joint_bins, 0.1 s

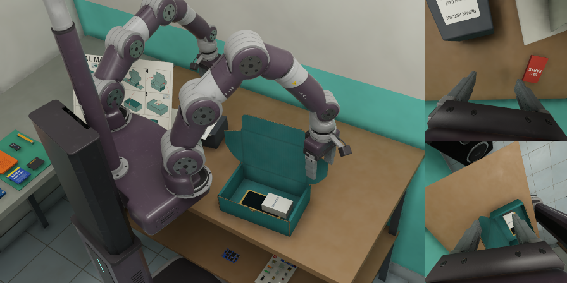R joints 32 24 11 109 0 37 -123, 376 -387 240, -1 1 -100, -100 -1 1, 68. L joints 9 51 12 78 1 39 -9, 531 258 129, -1 -1 -100, 0 100 -1, 84. Torso joints 782. Base. Camera -431 -997 1311, 43 59 -69, 74 -67 -11

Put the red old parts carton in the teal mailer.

128 128 128 128 128 128 128 185 136 137 126 119 128 130 120 229 128 128 128 128
